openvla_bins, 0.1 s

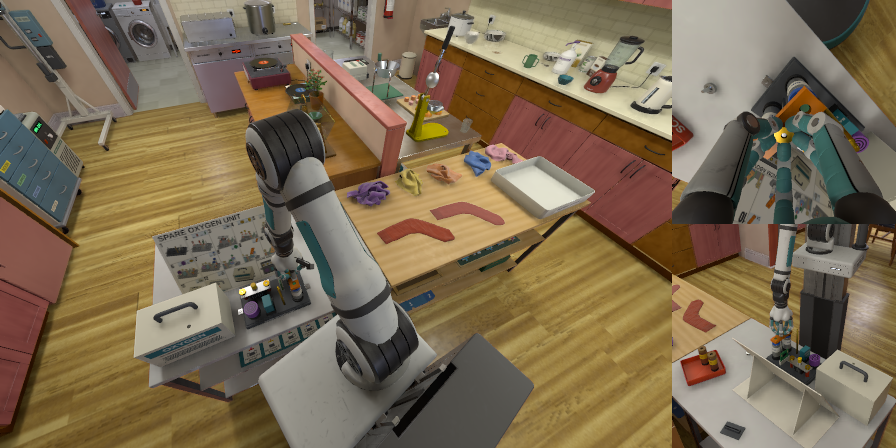R -172 184 950, 0 64 77, -99 13 -11, 19, tips 0 -17 147, 16 -5 146, 11 14 146, -11 15 146, -17 -5 147. Base. Camera 1018, 0 -64 -77

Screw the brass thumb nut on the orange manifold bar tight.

128 128 128 128 154 159 7 128 128 128 128 128 128 128 128 128 128 128 128 128 128 128 128 128 128
